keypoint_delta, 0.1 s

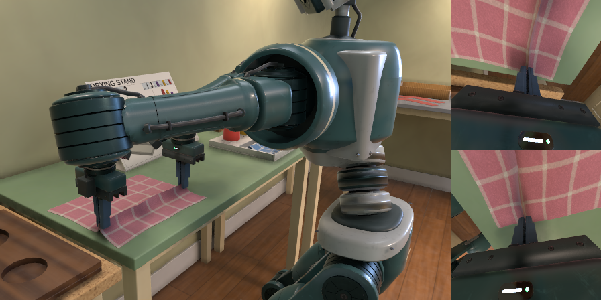R -102 407 938, 1 100 1, -82 0 58, 2. L -252 407 715, -2 100 0, 82 2 -57, 2. Base. Camera 436, 1 31 95, 100 -3 0

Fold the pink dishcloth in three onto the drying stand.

R500499500496500503504500498 L500499500497500503504501497 B500500500
